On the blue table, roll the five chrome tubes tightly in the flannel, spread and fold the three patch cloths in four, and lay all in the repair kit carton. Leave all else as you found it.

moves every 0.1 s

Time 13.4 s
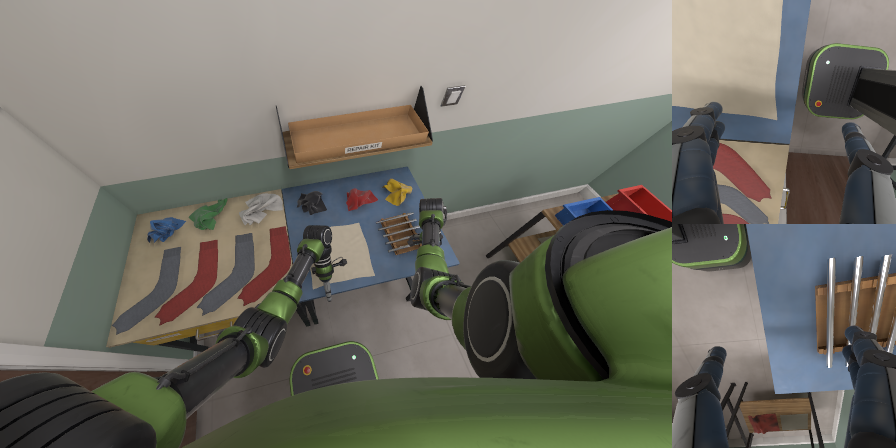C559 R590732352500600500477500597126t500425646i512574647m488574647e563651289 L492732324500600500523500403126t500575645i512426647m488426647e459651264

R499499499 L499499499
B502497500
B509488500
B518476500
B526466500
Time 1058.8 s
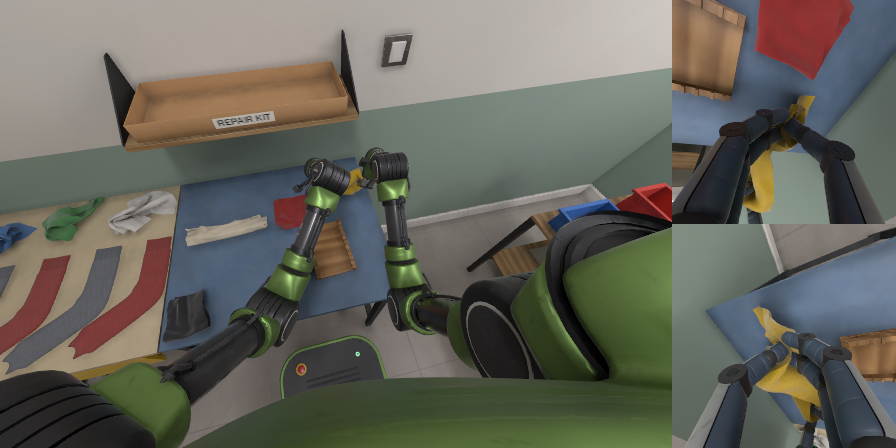C559 R522659393480594529495529404000t500497645i512506647m488504647e545654285 L485659383498594533446471579000t500507646i512497646m488496647e463644277

R503486489505502499500 L499486490505498500500
R501489492 L499490492
R500493495502501499500 L499494495502499500500
hold
hold
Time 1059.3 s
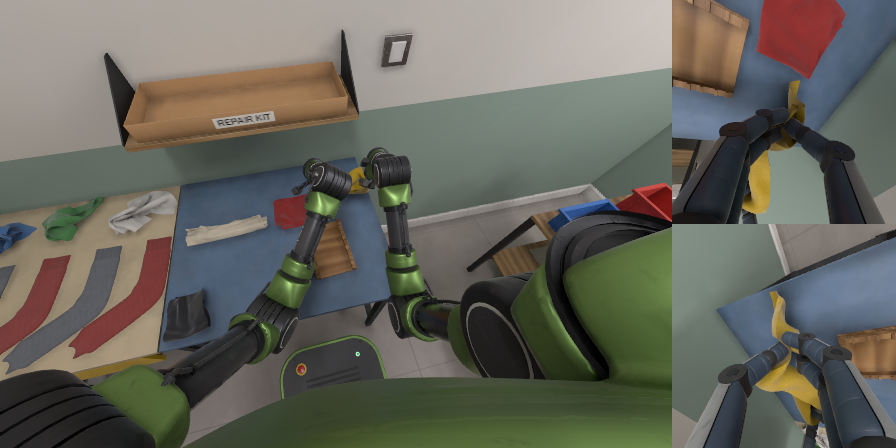C558 R523655390482592534494533406000t500497645i512506647m488504647e546655282 L485655380498593538444468576000t500507646i512497646m488496647e463645275

hold
hold
hold
R500498499 L499498499
R500494499e500495501 L499494499e500494501
R500487499e500488500 L499487499e500487501
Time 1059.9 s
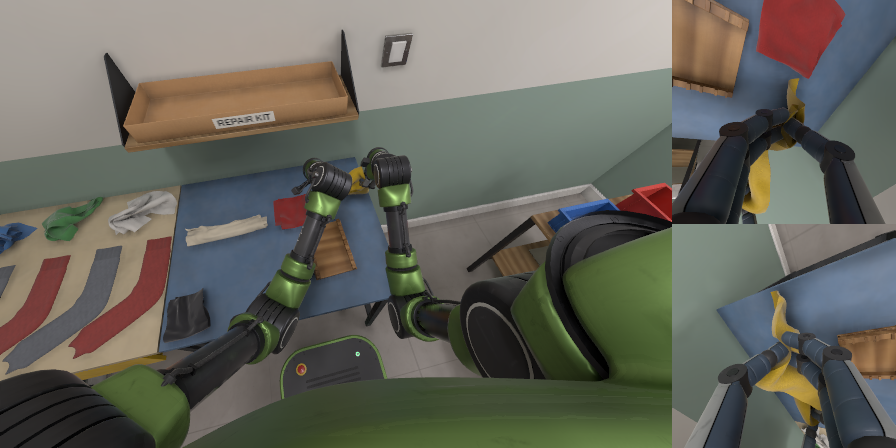C559 R523655390482592534494533406000t500497645i512506647m488504647e546655282 L485655380498593538444467576000t500507646i512497646m488496647e463645275

R500479499e500480500 L500479499e500479501
R499472499e500475502 L500472499e500475502
R499468498e499473503 L500468499e501473503
R499469499e499473503 L499469499e501473502
R499470499e500474502 L499471499e500473502
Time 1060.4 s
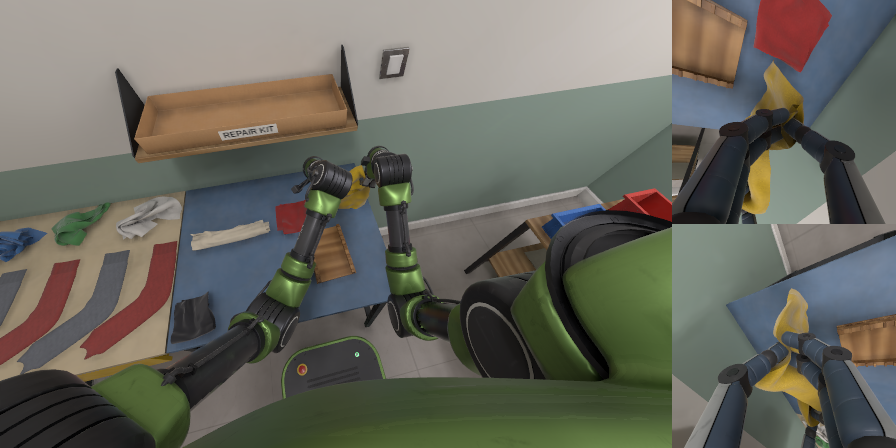C557 R524648392482592534493534406000t500497645i512506647m488504647e546650285 L486648383498593538445467577000t500507646i512497646m488496647e464640278

R500472499e500474501 L499473499e500474501
R500473499e500474501 L500473499e500474501
R500474499e500474500 L500474498e500474500
R499474499e500474500 L500474498e500474500
R499473498e500474500 L499474498e500474500
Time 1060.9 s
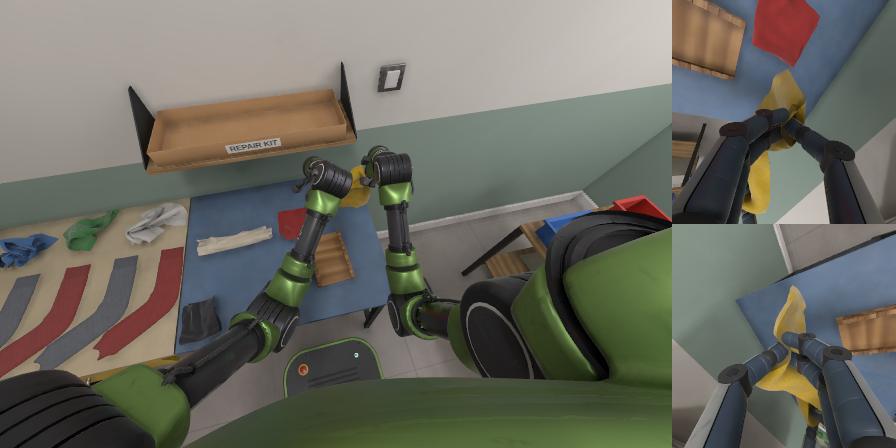C558 R528652387482592534493533406000t500497645i512506647m488504647e550652280 L490652378498593538445467577000t500507646i512497646m488496647e467643273

R499473498e500474500 L499473499e500474501
R499474499e500474500 L499474499e500474501
R499476499e500474499 L499476499e500474500
R499481499e501476497 L499481499e499476499
R500488499e501484497 L499488499e499484499
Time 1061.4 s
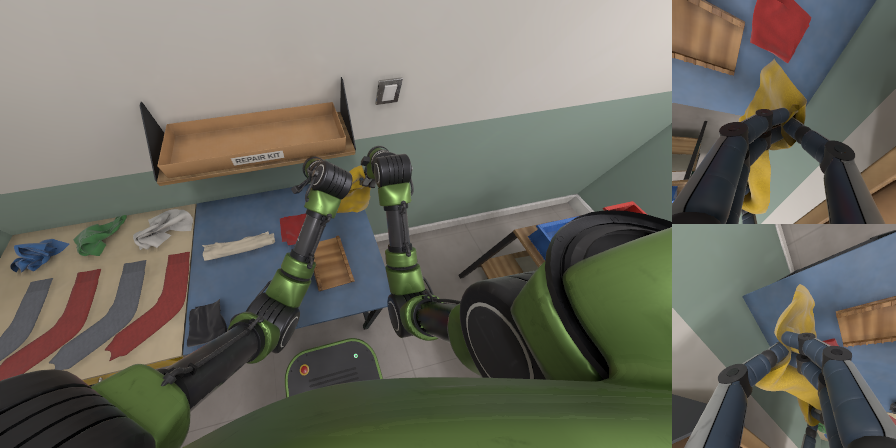C558 R526653390482592534493533406000t500497645i512506647m488504647e547654282 L488653381498593538445467577000t500507646i512497646m488496647e465645276

hold
hold
hold
R499498499
hold
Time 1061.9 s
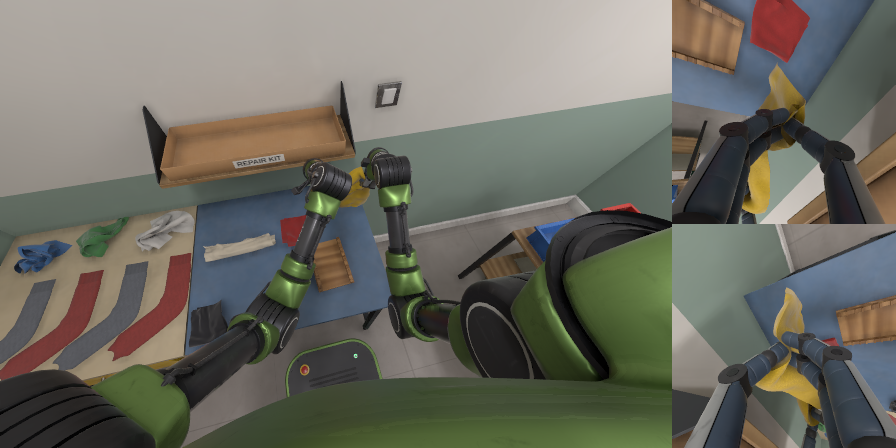C558 R525650388482592534493533406000t500497645i512506647m488504647e546650280 L486650379498593538445468577000t500507646i512497646m488496647e464641273

hold
hold
hold
hold
hold
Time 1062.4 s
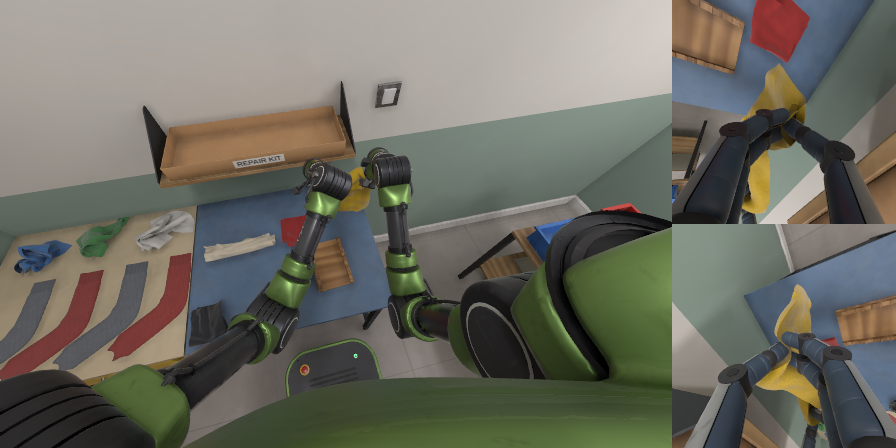C558 R525650388482592534493533406000t500497645i512506647m488504647e546650280 L486650379498593538445467577000t500507646i512497646m488496647e464641273

hold
B501504499
B501515500
B500531500
B499544501
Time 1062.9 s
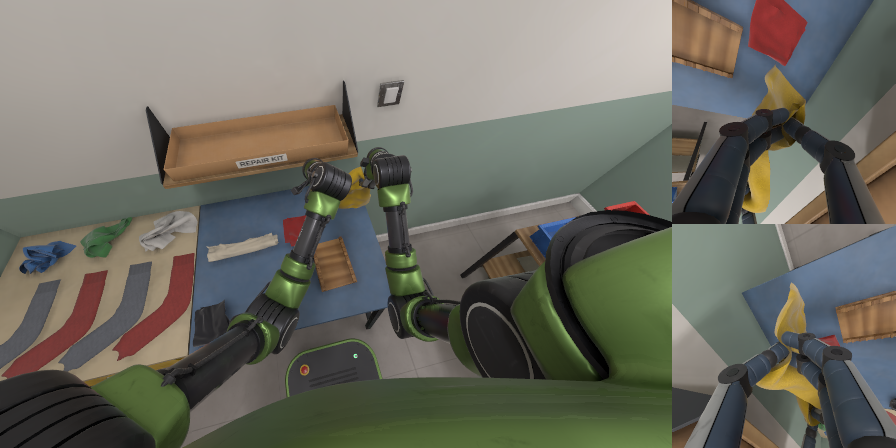C558 R523651388481592534493533406000t500497645i512506647m488504647e541650279 L485650378497593538445467577000t500507646i512497646m488496647e458641272

B500553501
B500555502
B500551501
B500541501
B500526500
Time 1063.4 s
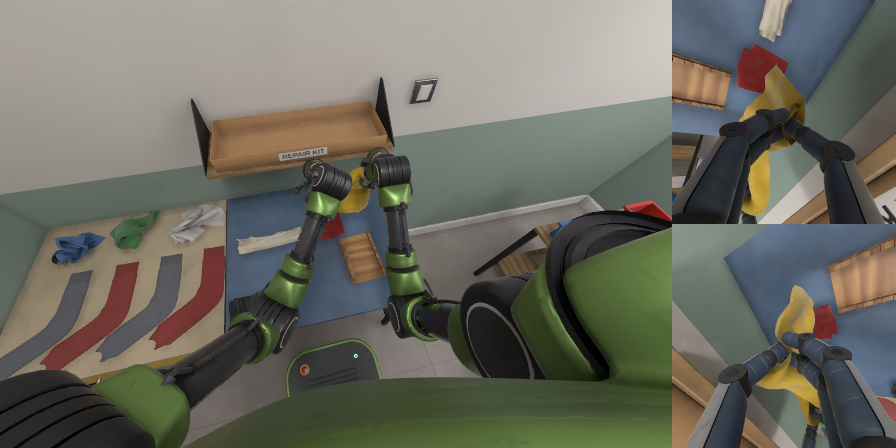C559 R523654386483592534493534406000t500497645i512506647m488503647e546655278 L485655377499593538445468577000t500507646i512497646m488496647e463646272

B500510500
hold
hold
hold
hold
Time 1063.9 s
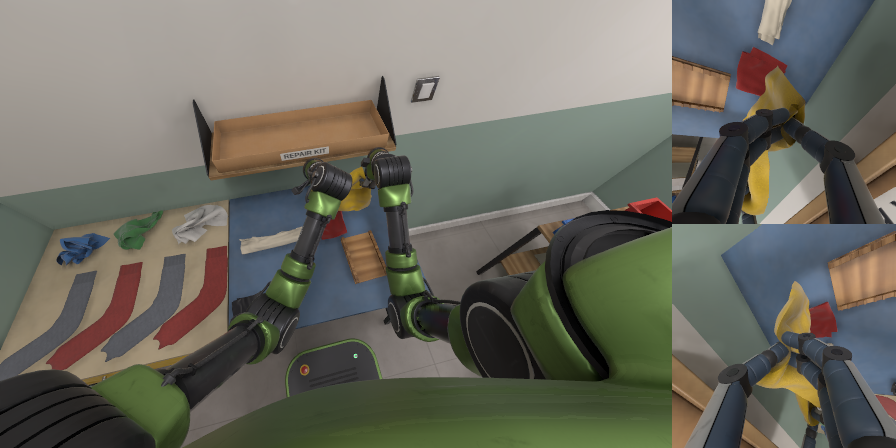C559 R524655386482592534492533406000t500497645i512506647m488503647e544655278 L485655377498593538445467577000t500507646i512497646m488496647e461645271

hold
hold
hold
hold
hold
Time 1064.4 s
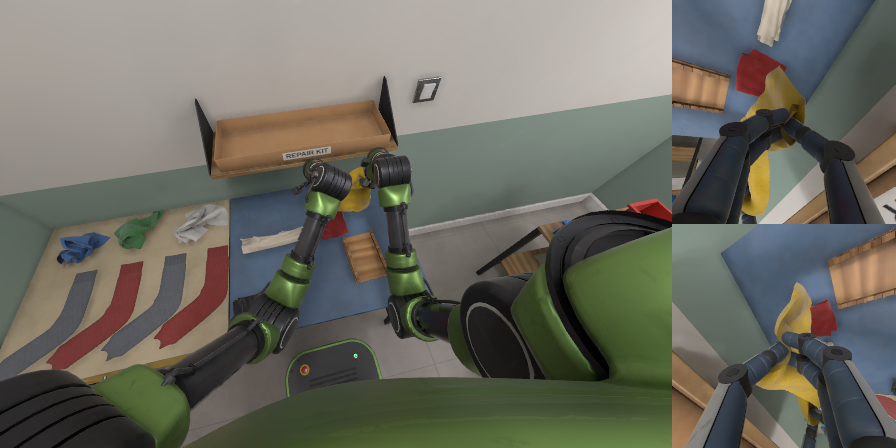C559 R524655386482592534493534406000t500497645i512506647m488503647e546655278 L486655377498593538445468577000t500507646i512497646m488496647e463646272

hold
L499499498
hold
hold
hold
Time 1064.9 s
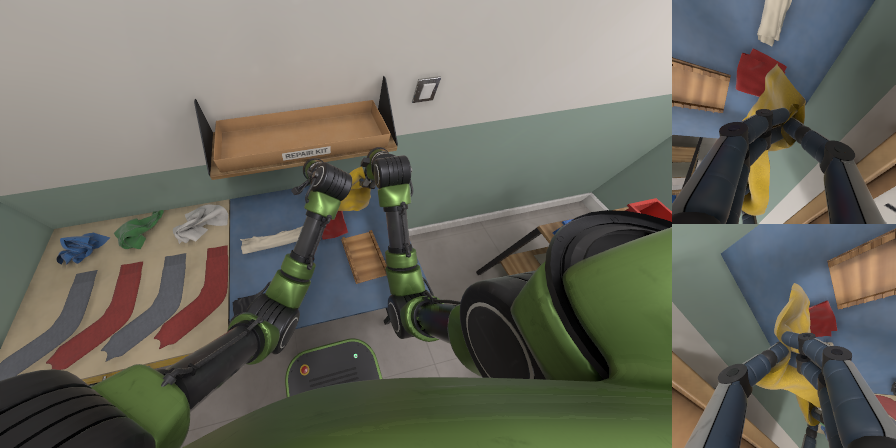C559 R524655386482592534493533406000t500497645i512506647m488503647e545655278 L486655377498593538445467577000t500507646i512497646m488496647e463646271

hold
hold
L499499499
R499499498 L498499499
R497499496 L496499496
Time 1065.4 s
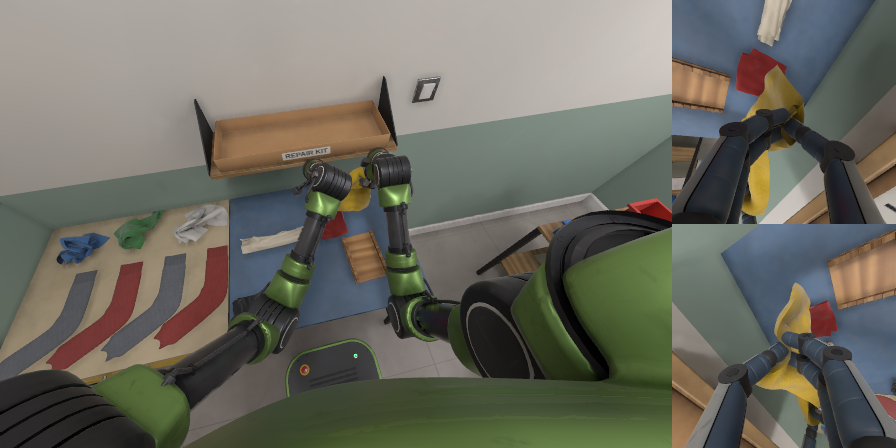C559 R524655386482592534493534406000t500497645i512506647m488503647e545655278 L486655377498593538445467577000t500507646i512497646m488496647e462646271

R493499493 L492499493
R489499489501500500500 L488500489501499499500
R486499485 L483500486
R483499483 L480500483502498498500
R481500482501500500500 L478500481
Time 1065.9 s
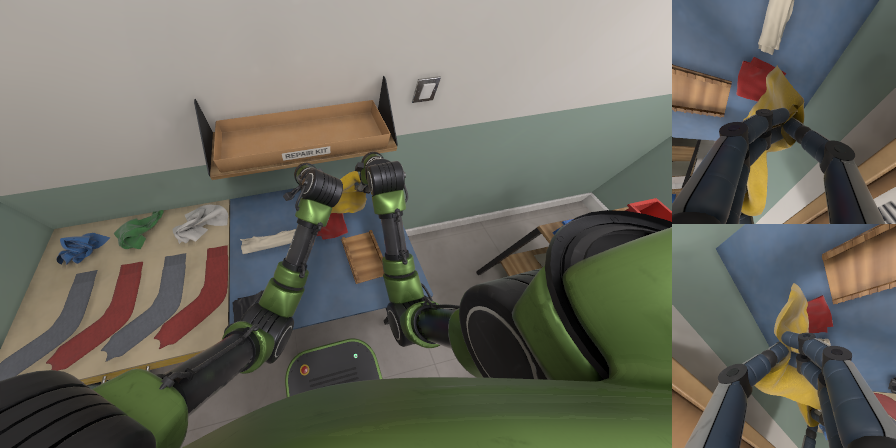C559 R520655382482592535492534406000t500497645i512506647m488503647e545656274 L481655373499592539444467576000t500507646i512497646m488496647e459648267

R480501481502499500500 L477501481502498498500
R480501482 L477501482
R480502482 L477502482501498498500
R480501482501500500500 L477502482501498498500
R480502482501500500500 L477502482502498498500
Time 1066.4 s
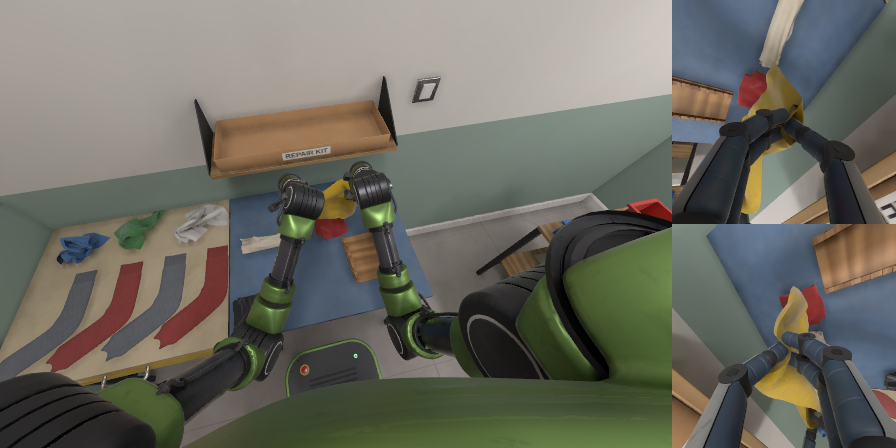C559 R510656374482591537493536407000t500497645i512506647m488503647e544657268 L470656365501591541441467574000t500507646i512497646m488496647e454653259

R480502482 L476503482
R479502483501499501500 L477503482502498498500
R479504483502499501500 L477504483
R479506483 L477505483502498497500
R480506484 L477506483502498497500
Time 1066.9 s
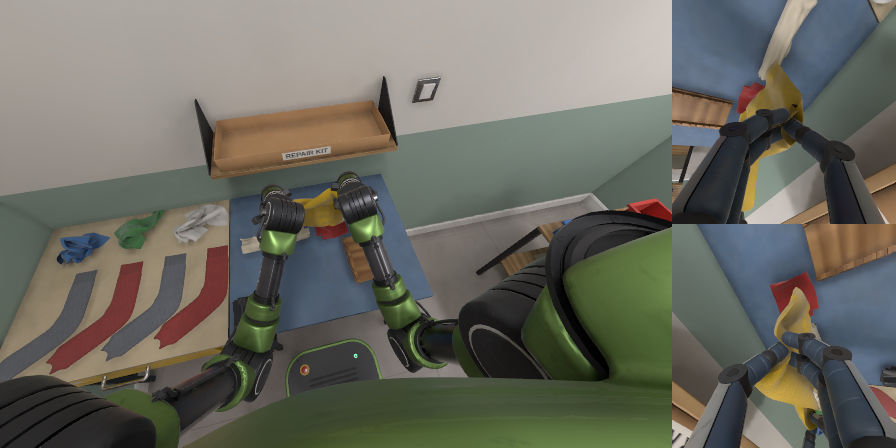C559 R502657367482590539494538408000t500497645i512506647m488503647e545658263 L461657358502590543438467571000t500507646i512497646m488496647e448656250

R480507484501500500500 L477508483502498497500
R480508485 L478508485501498497500
R481509486501499500500 L479508486501498497500
R483508487501499500500 L481508487
R486506489 L485506489502499498500
